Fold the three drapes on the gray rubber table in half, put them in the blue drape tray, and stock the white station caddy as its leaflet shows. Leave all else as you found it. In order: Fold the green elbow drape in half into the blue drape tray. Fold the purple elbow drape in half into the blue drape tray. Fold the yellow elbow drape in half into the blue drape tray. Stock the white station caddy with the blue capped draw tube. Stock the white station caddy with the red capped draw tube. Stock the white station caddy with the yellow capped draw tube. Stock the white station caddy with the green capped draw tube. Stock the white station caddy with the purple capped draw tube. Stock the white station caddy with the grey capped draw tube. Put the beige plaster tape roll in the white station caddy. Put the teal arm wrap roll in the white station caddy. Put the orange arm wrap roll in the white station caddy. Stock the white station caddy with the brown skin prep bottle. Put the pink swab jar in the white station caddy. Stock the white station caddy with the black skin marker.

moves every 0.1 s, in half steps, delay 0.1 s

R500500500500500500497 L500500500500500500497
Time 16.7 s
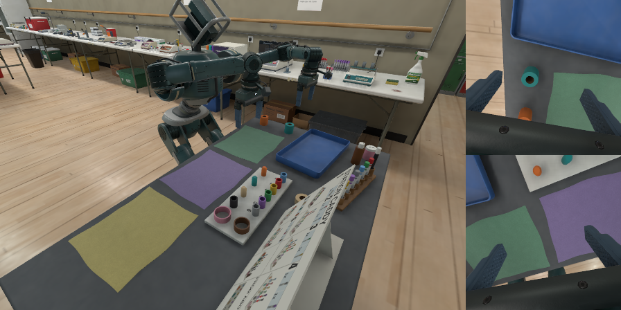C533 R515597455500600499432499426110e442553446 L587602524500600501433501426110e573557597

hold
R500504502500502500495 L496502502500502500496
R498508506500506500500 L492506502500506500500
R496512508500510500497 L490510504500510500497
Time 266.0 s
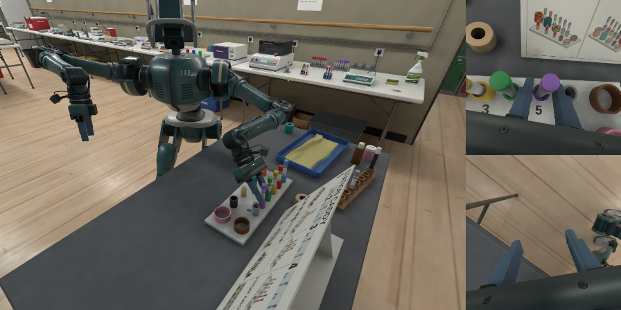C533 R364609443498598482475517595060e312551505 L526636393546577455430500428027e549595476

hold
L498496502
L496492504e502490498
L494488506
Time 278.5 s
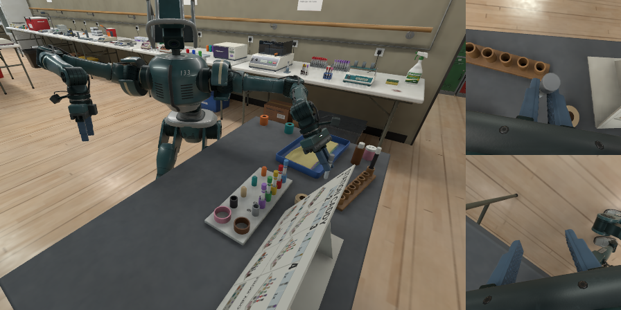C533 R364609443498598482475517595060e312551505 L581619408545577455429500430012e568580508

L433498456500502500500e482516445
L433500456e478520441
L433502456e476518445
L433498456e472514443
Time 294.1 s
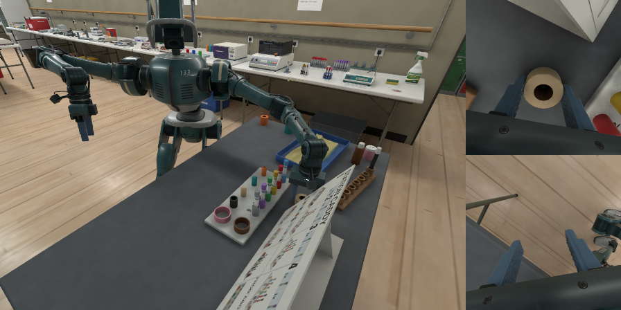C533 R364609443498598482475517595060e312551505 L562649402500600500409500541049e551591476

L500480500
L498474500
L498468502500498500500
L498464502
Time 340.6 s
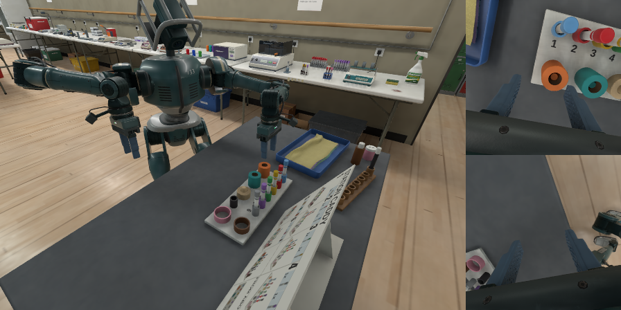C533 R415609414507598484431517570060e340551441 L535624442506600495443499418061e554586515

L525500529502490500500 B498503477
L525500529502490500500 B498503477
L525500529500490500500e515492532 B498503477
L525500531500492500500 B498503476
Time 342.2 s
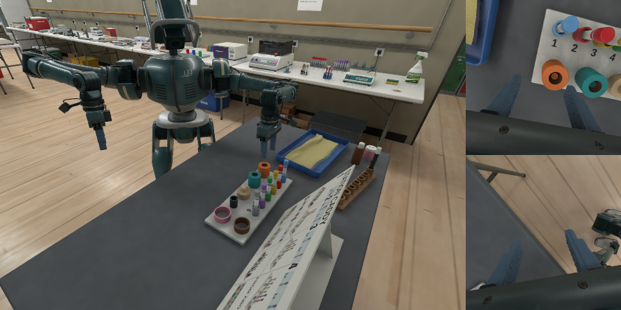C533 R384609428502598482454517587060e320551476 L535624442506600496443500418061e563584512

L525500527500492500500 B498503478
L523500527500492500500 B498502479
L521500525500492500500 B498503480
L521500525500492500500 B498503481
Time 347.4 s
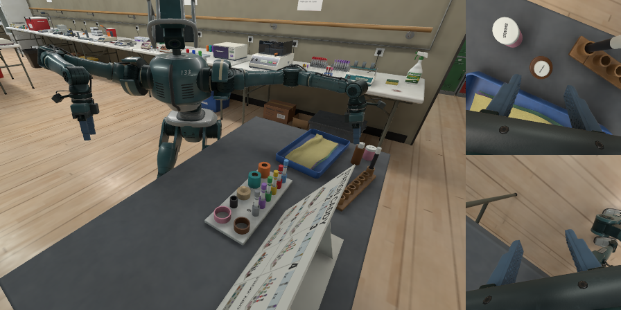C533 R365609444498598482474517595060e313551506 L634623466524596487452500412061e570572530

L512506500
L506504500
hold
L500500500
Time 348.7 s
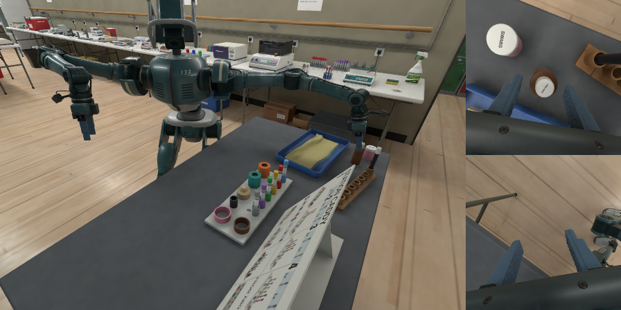C533 R365609444498598482474517595060e313551506 L638632465525596487453500412058e570574524

L508532496
L506524496
L504516498
L502508500500500500497
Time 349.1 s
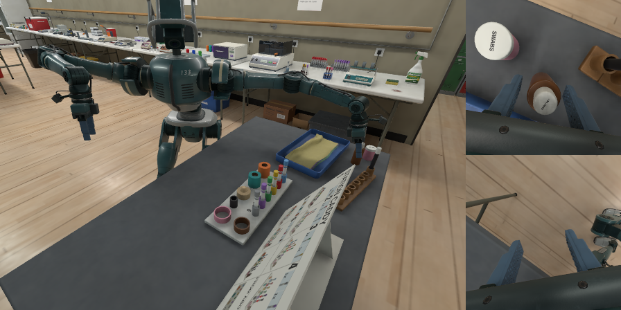C533 R365609444498598482474517595060e313551506 L640639464525596487453500412058e569576520

hold
L500500500
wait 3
L500500500500500500497
hold
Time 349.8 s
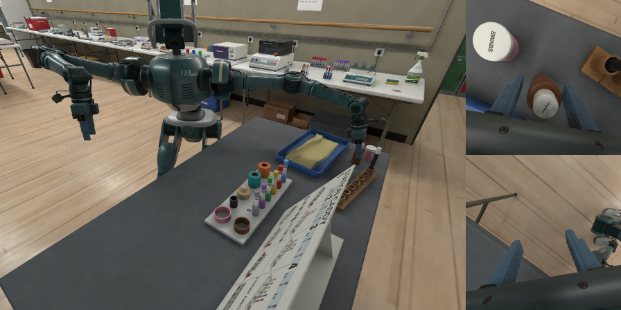C533 R365609444498598482474517595060e313551506 L640639464524596487453500412055e569577520

L500500500500500500497
hold
L500500500500500500497
hold
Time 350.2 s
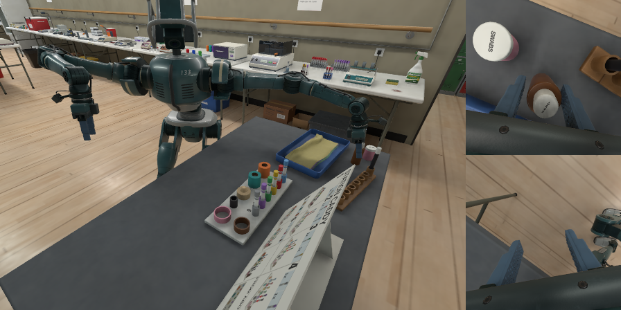C533 R365609444498598482474517595060e313551506 L640639464524596487453500412049e569577520

L500500500500500500497
hold
L500500500500500500497
hold
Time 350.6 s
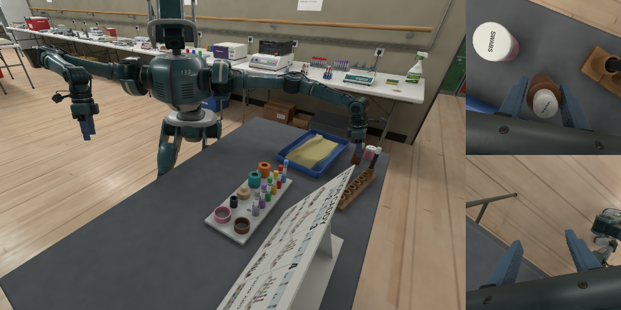C533 R365609444498598482474517595060e313551506 L640639464524596487452500412043e569577520

L500500500500500500497
hold
L500500500500500500497
hold
hold
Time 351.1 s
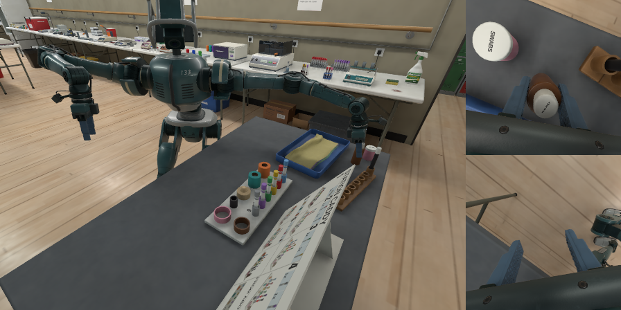C533 R365609444498598482474517595060e313551506 L640639464524596487452500412037e569577520

hold
L500494500
L498486500
L498476500
L498466500
L496462500
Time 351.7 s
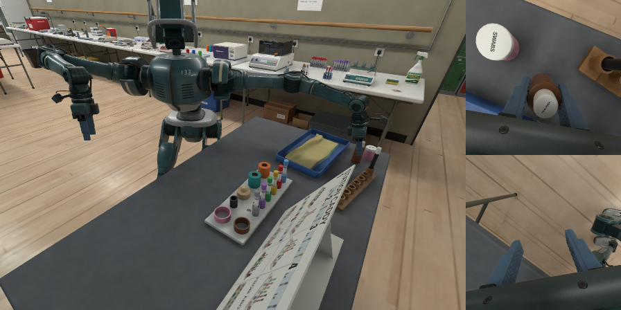C533 R365609444498598482474517595060e313551506 L640637464525596487452500412037e569576521

L496462500
L490460498
L482458493498504500500
L470454487498508500500
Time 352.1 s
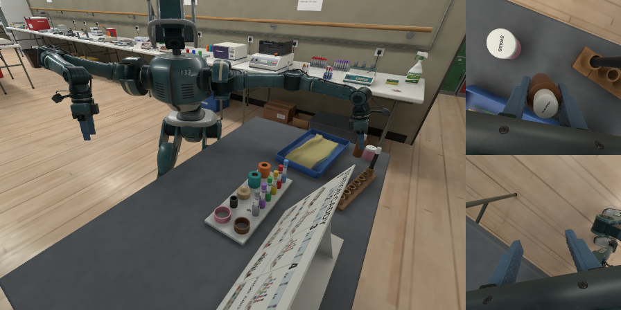C533 R365609444498598482474516595060e313551506 L638628464525596487452501412037e570575523

L460452483500510500500
L453452479500512500500
L447454474500514500500
L445462472500516500500e502504510
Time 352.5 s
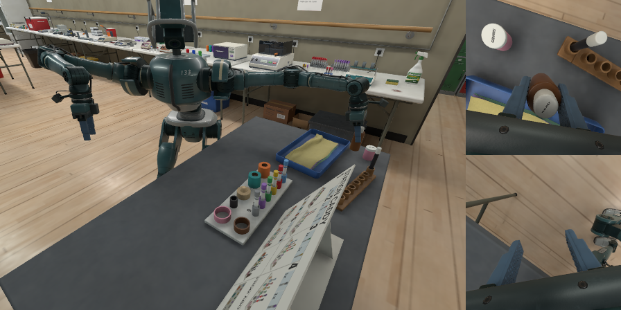C533 R365609444498598482474516595060e313551506 L631619461524596485447500415037e570572527

L443468470500516502500
L441474466500514502500
L437480460500514500500
L429484454500516500500
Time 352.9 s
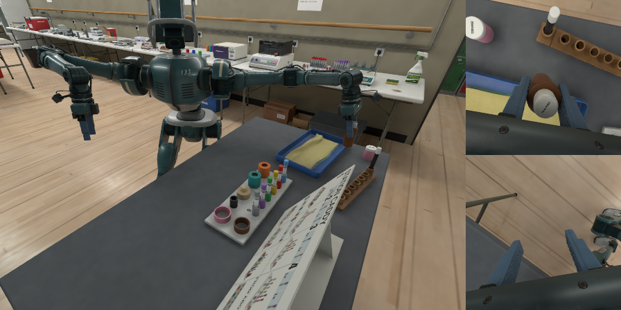C533 R365609444498598482474517595060e313551506 L617610454522596482437500423037e570573529

L423484450500518500500
L420484446500520500500
L416484441500520502500
L412488439500520502500
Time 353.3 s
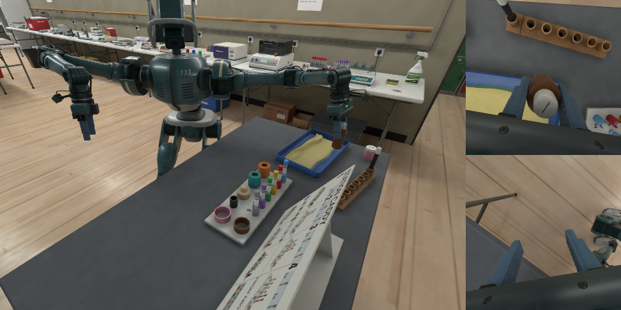C533 R365609444498598482474516595060e313551506 L601606443520596479427501432037e570573525

L412490437500520500500
L412490435500518500500
L414492435500518502500
L418494438500518502500
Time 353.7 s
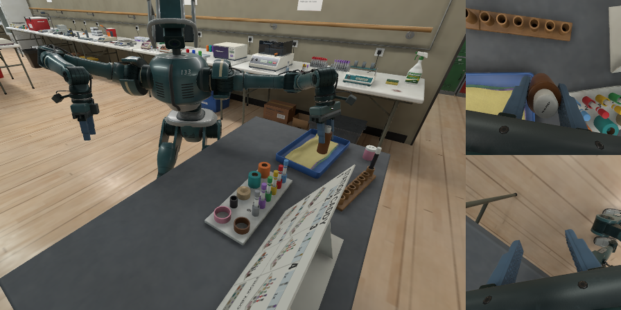C533 R365609444498598482474517595060e313551506 L583604431517596477418500442037e569576514

L420496440500518500500
L422498440500518500500
L424500440500518500500
L422500436500518500500
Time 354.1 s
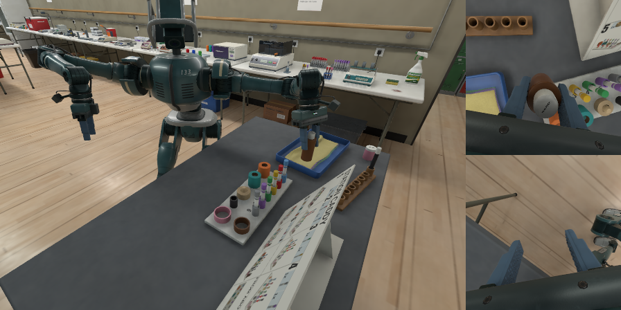C533 R365609444498598482474517595060e313551506 L563603416513596475410500455037e564578499

L418500436500518500500
L418502434498518500500e462498435
L420502434498518500500
L422500436500518500500
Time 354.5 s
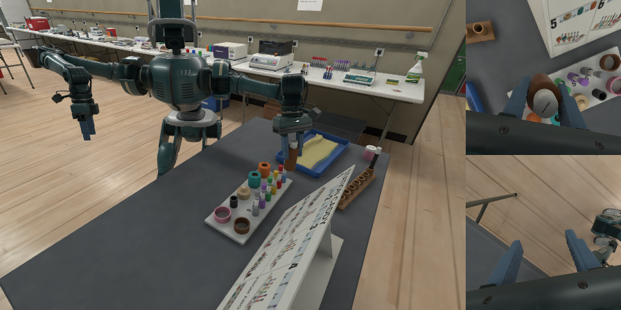C533 R365609444498598482474517595060e313551506 L545603402509596473405500468037e557579484

L424502436500516500500
L428502438500516500500
L432502442498516500500
L438500448498514500500
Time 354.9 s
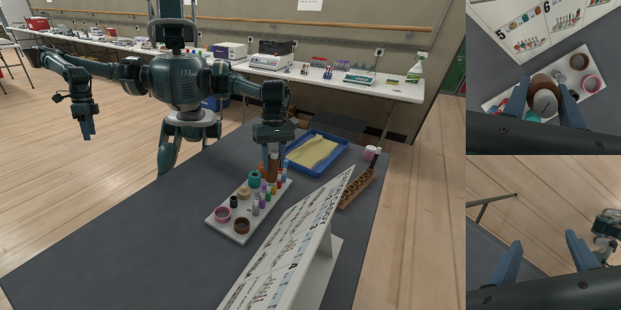C533 R365609444498598482474517595060e313551506 L528603388506596473402500481037e544579470

L445500454500510500500
L455502461500508500500
L465504469498508500500
L473508475498506500500
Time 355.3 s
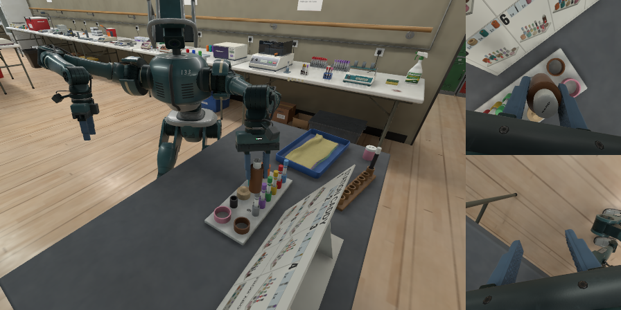C533 R365609444498598482474517595060e313551506 L515604377503596472401500490037e532577461

L479514477500504500500
L481520481500504500500
L482524485500504500500
L488528488
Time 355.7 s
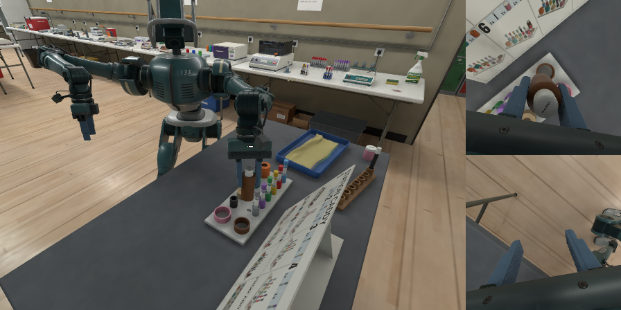C533 R365609444498598482474517595060e313551506 L510607372502596472400500494037e526577458

L492528492498502500500
L494528496
L498530498500500500500
L500532498
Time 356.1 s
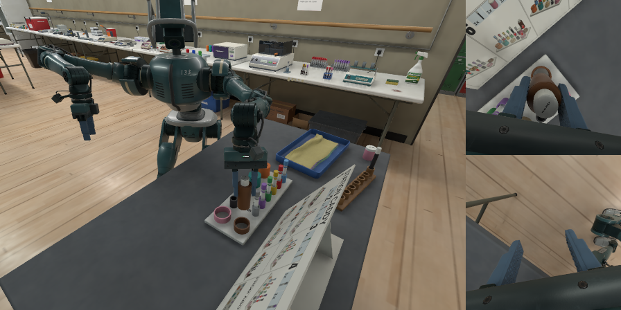C533 R365609444498598482474517595060e313551506 L508613370501596471400500495037e524580457

L500534500e506510502
L500532500
L500526500
L500520500
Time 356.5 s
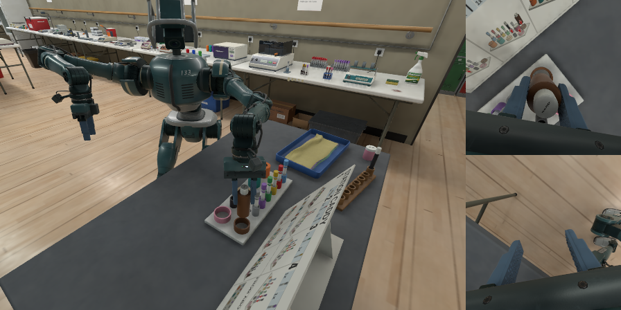C533 R365609444498598482474516595060e313551506 L508621370501596472400500495037e525582458

L500514500
hold
hold
hold
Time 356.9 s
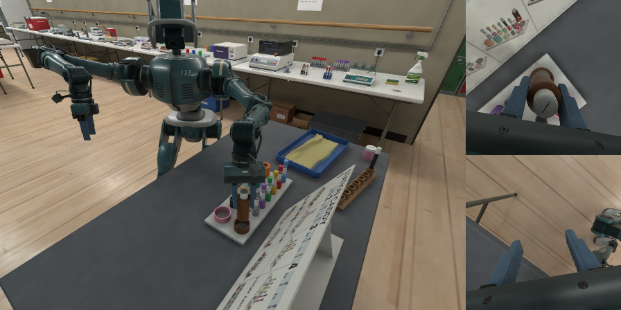C533 R365609444498598482474517595060e313551506 L508624370501596472400500495037e525584458

hold
L500502500
L500506498
L498510498
L496512498
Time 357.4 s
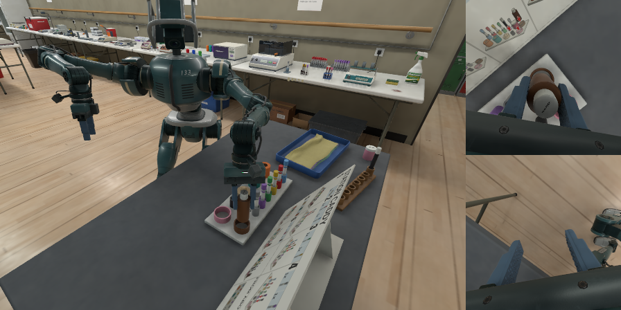C533 R365609444498598482474517595060e313551506 L508625370501596472400500495037e525584458

L498514498
L500514500
L500512500
L500510500
